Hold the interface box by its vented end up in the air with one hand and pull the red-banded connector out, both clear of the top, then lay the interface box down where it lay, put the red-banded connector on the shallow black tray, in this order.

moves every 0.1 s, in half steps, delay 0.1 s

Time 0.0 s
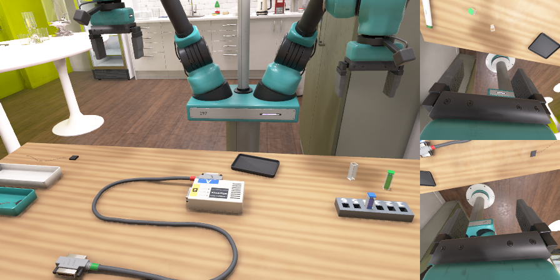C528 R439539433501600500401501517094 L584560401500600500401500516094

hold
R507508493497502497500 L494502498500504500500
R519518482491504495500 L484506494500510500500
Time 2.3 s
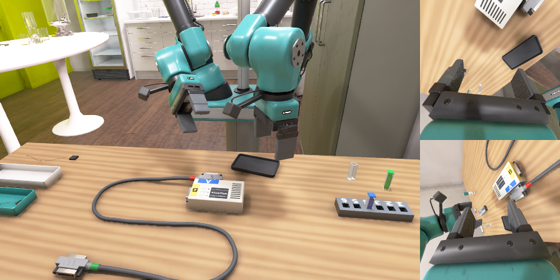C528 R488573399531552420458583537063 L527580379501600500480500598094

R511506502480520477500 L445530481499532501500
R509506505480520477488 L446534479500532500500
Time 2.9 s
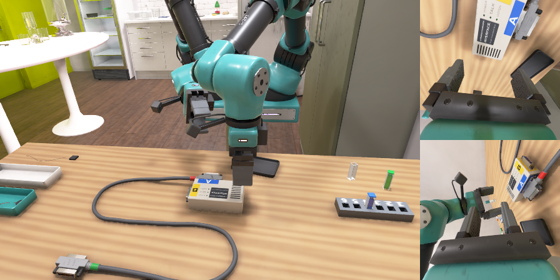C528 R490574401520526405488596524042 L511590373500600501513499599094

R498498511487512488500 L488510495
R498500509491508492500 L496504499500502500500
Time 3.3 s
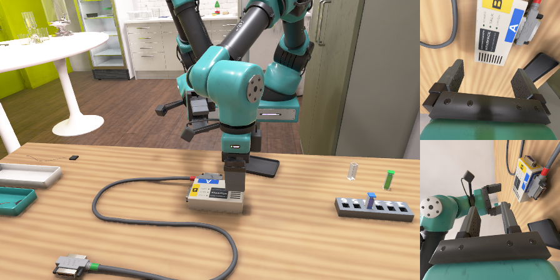C528 R489574404514516402497599516042 L509592372500600500518500598094

L500500500
hold
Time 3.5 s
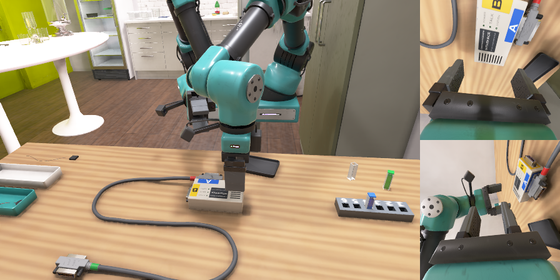C528 R489574404514516402498599516042 L509592372500600500518500598094

hold
L497514500
L496532502
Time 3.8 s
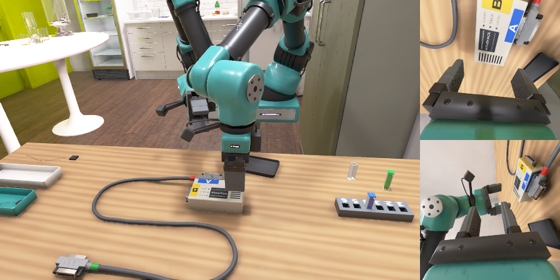C528 R490574404514516402498599516042 L509592372500600500518500598094

L496550502
L496560502
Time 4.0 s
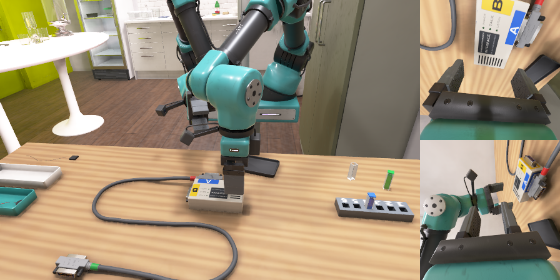C528 R489574404514516402497599516042 L508596372500600500518500598094

L497558500
L497548500500500500494
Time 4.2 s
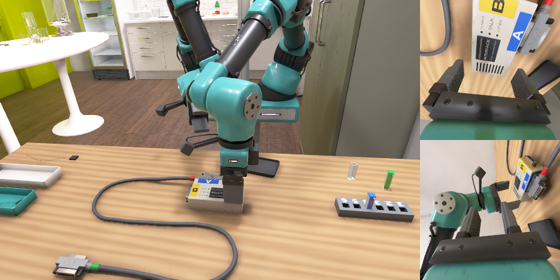C528 R489574404514516402497599516042 L508603373500600500518500598094

L499534499
L500522500
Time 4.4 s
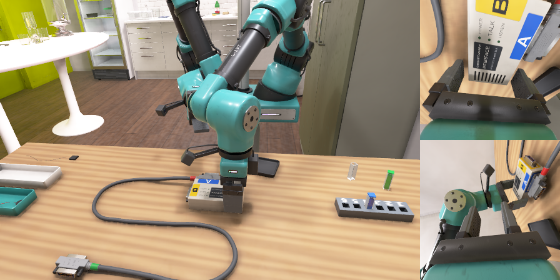C528 R489574404514516402497599516042 L507608373500600500518500598088

L500512500
L500504500
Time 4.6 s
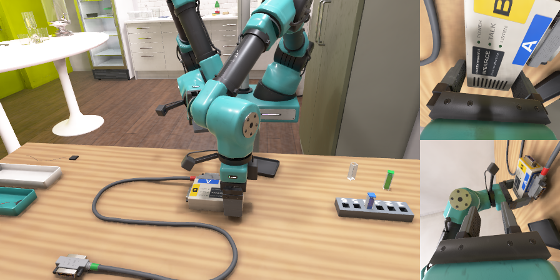C528 R489574404514516402497599516042 L508610373500600500518500598088

hold
L500500500500500500460
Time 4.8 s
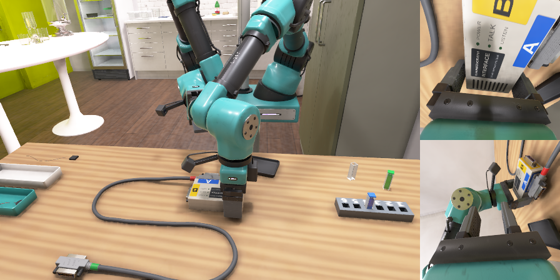C528 R489574404514516402497599516042 L508610373500600500518500598088

L500500500500500500460
L500500500500500500460
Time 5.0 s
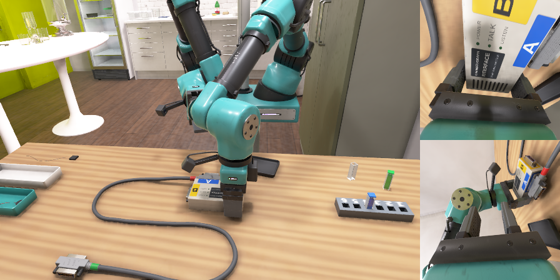C528 R489574404514516402497599516042 L508610373500600500518500598079

L500500500500500500460
L500500500500500500490
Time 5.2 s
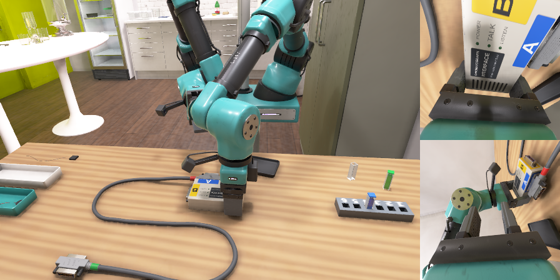C528 R489574404514516402497599516042 L508610373500600500518500598075

L500500500499500499490
L500500500499500499490
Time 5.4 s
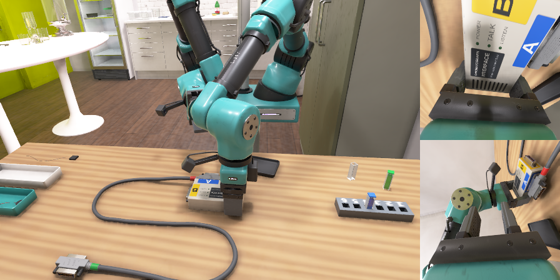C528 R489574404514516402497599516042 L508610373500600500518500598075

L500500500500500500500
hold
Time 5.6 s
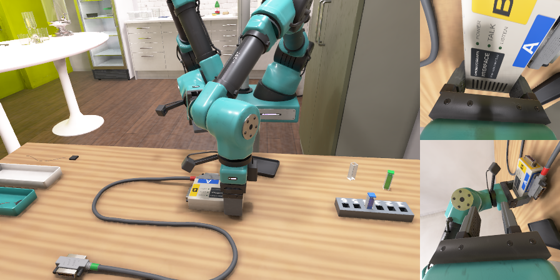C528 R489574404514516402497599516042 L508610373500600500518500598075

hold
hold
L500482500
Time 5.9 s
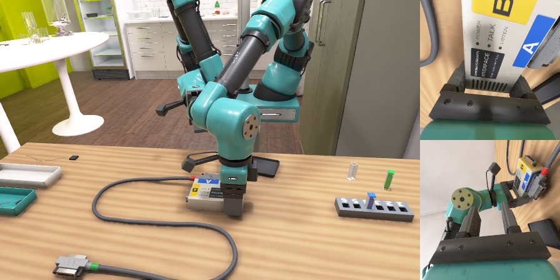C528 R489574404514516402497599516042 L508610373500600500518500598075

L500458503501498499500
L502432507504490501500
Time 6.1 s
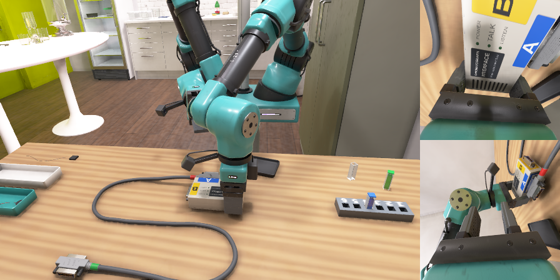C528 R489574404514516402497599516042 L508608373501600500517500598075

L504416514509482502500
L504414520513476501500
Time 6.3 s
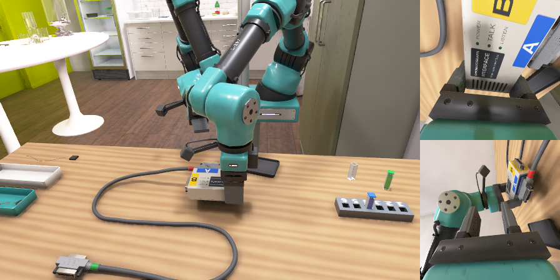C528 R489574404514516402497599516042 L508600374501600502513498599075

L504428522516472501500
L505444521516472501500
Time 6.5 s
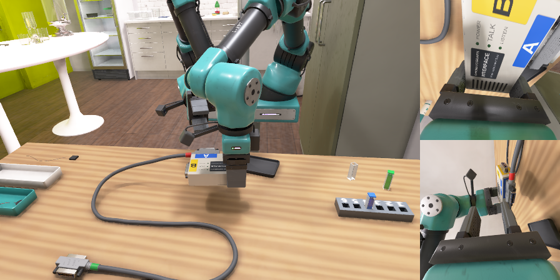C528 R489574404514516402497599516042 L508591376501600507503493600075

L504452517513478501500
L502466513509484502500
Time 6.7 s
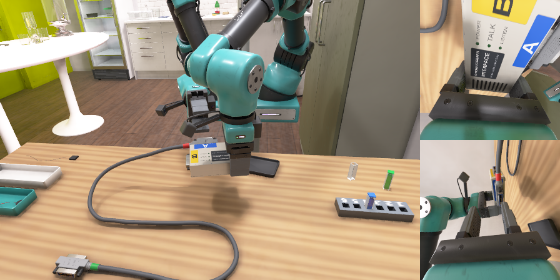C528 R489574404514516402497599516042 L509586378500599512493488599075

L502476507506488502500
L502488504
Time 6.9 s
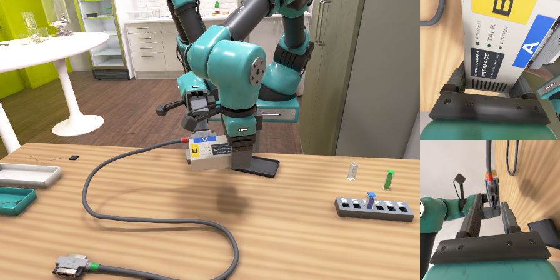C528 R489574404514516402497599516042 L509583379499599514488486598075

hold
L500498500500500503500
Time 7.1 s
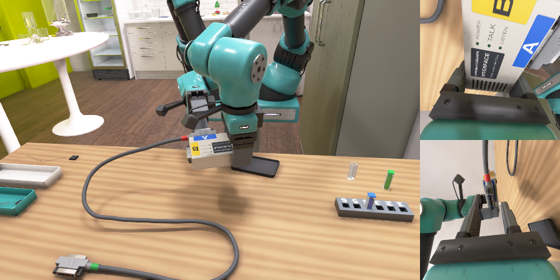C528 R489574404514516402497599516042 L509582380499599515486485598075

hold
hold
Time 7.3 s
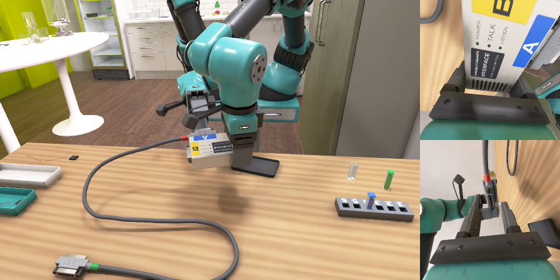C528 R489574404514516402497599516042 L509582380499599515487485598075

L500496500500500503500
hold
hold
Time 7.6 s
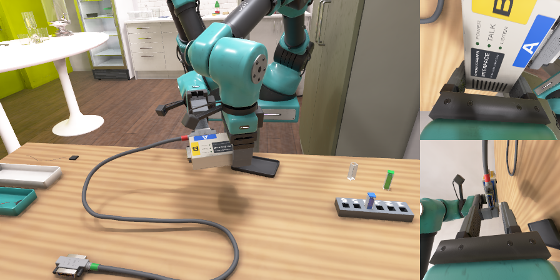C528 R489574404514516402497599516042 L509582380499599515487485598075

R499504480
R501510460500502497494
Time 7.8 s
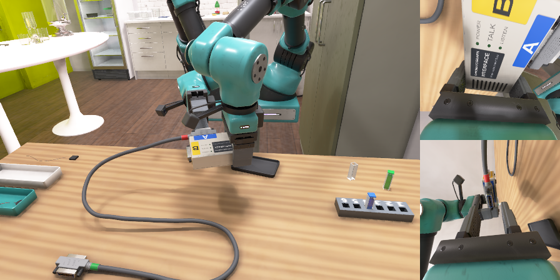C528 R489574404514516402497599516042 L510582380498599515487485598075

R504512445
R507510442500502500489
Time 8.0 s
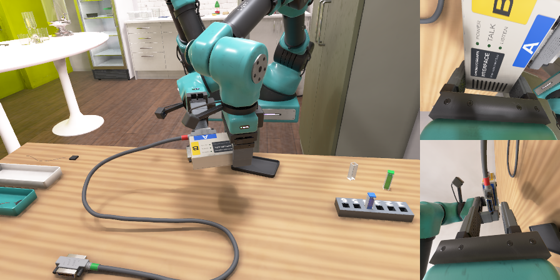C528 R489575400513516402498599515041 L510582380498599515487485598075

R506508452
R505506470
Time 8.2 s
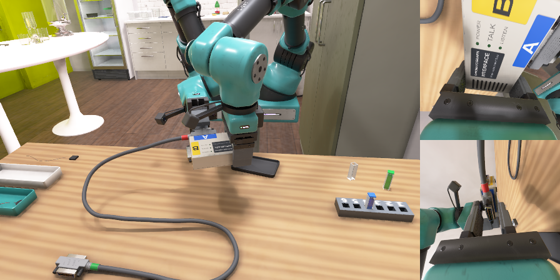C528 R490576393512515402499599515030 L510582380498599515487485598075

R502502486
hold
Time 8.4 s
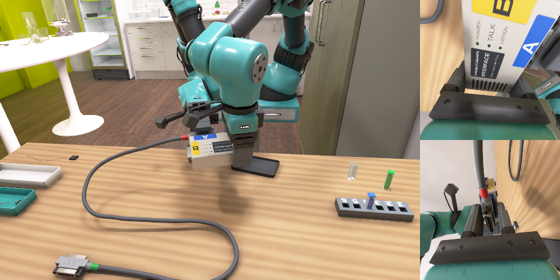C528 R491577389512515402499599515030 L510582380498599515487485598075

R500500500
R500500500500498500470
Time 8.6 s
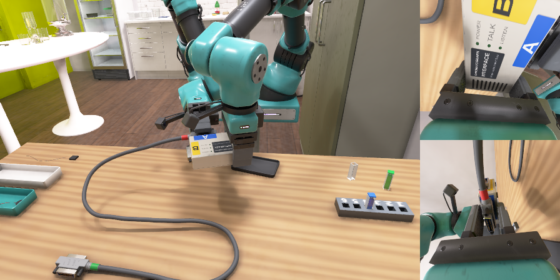C528 R491577389512516402499599515030 L510582380498599515487485598075

hold
hold
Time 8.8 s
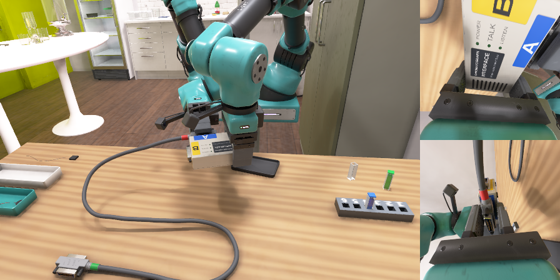C528 R491577389513516402499599515023 L510582380498599515487485598075

hold
hold
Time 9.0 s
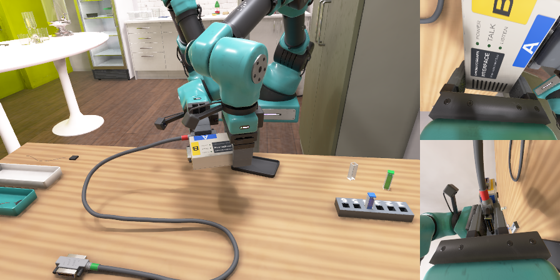C528 R491577389513515402499599515017 L510582380498599515487485598075

hold
R500500508
R498498517
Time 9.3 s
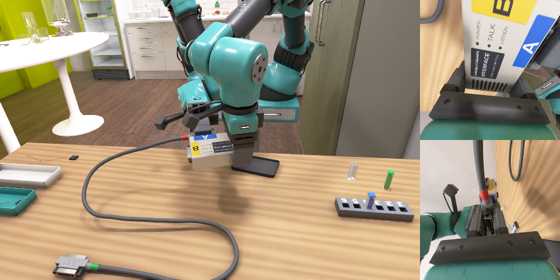C528 R491577389513515402499599515016 L510582380499599515487485598075

R497498521 L500496497500498503500
R496498526
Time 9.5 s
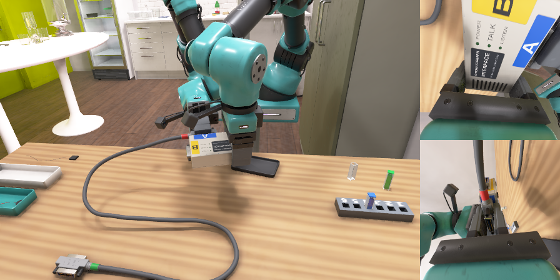C528 R491577390513515402499599515016 L509582381498599516489484598075

R496496531
R496494537
